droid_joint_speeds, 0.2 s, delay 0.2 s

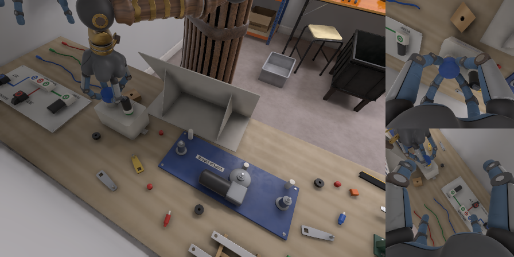R joints -2 2 -6 110 40 -94 62, 568 9 337, 12 66 -74, 74 -55 -37, 195, tips 0 -110 179, 109 0 179, 0 109 179, -109 0 179. L joints -18 -17 21 110 15 -85 10, 455 264 152, 16 -15 -98, -97 -22 -12, 49, tips 0 32 178, 34 0 178, 1 -36 178, -34 -1 178. Torso joints 682. Base. Camera 430 844 644, -29 -51 -81, -90 44 4

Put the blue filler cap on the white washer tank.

[0.00, 0.00, 0.00, 0.00, 0.00, 0.00, 0.00, 0.00, 0.000, 0.000, 0.000, 0.000, 0.000, 0.000, 0.000, 0.000, 0.000, 0.000, 0.000, 0.000, -0.13, 0.27, -0.07, -0.20, -0.49, -0.44, 0.17, 0.82, 0.000, 0.000, 0.000, 0.000, 0.000, 0.000, 0.000, 0.000, 0.000, 0.000, 0.000, 0.000, 0.000, 0.000, 0.000, 0.00]
